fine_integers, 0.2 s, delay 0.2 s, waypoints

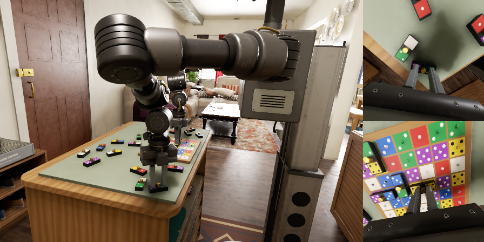R 400 -104 53, -1 0 -100, -5 -100 0, 14. L 374 272 42, 0 0 -100, -83 -56 0, 26. Base. Camera 179 870 413, 20 -95 -25, -97 -22 5
39965,-10396,5292,-31392,711,84,1427,37352,27153,4203,-27691,14808,-16,2571,0,0,0

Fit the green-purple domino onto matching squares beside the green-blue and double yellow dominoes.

40004,-10389,5232,-31387,625,54,2621,37327,27142,4169,-27812,14720,-44,0,3,0,0
